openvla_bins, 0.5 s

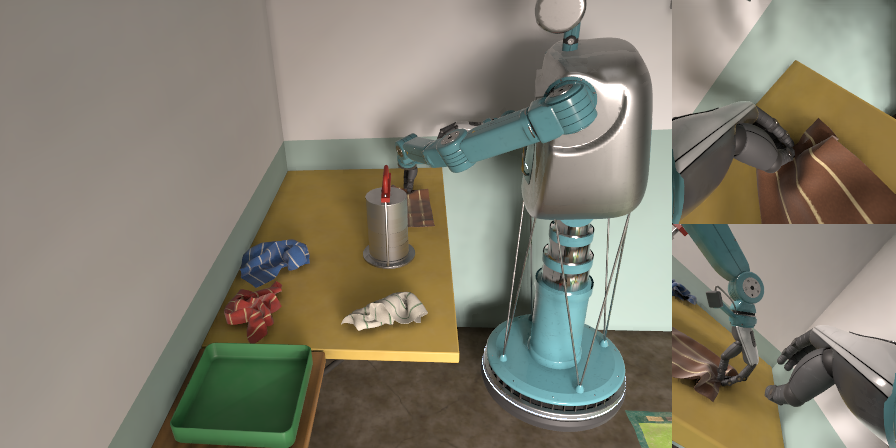R 379 -259 1899, -60 65 46, -79 -58 -21, 37, tips 15 21 124, 21 73 125, 4 73 125. L 254 -122 1933, 1 88 48, -9 48 -87, 0, tips 15 -43 121, 21 -57 124, 4 -57 124. Base. Camera 865, -8 -87 -48

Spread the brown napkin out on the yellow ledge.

128 128 128 128 128 128 100 128 128 128 128 128 128 128 128 128 127 115 122 128 128 128 1 128 128 128 128 128 128 128 128 128 128 128 128
